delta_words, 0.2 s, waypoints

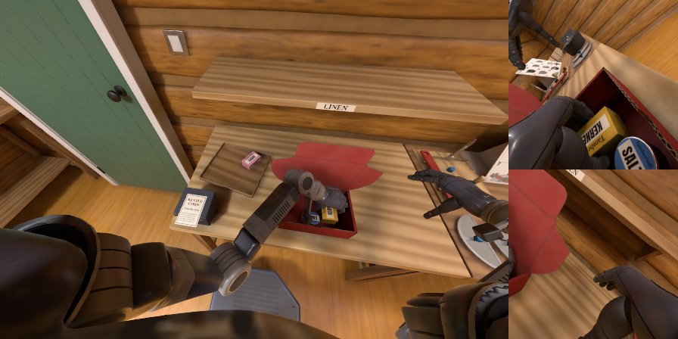R 500 456 243, -7 94 34, -10 -35 93, 96, tips 15 -12 123, 21 106 124, 4 106 125, -13 107 122, -28 104 102. L 277 604 266, 20 97 14, -97 17 19, 52, tips 15 -13 124, 21 -80 126, 4 -80 126, -13 -81 121, -28 -77 109. Base. Head 8 53. Camera 636, 0 80 60, 100 0 0

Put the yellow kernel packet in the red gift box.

R right 0i500500500r500500500 L down 1 tipaway 0 close 1t500501500i500499500m500499500r500499500l500499500 B500500500 E499500
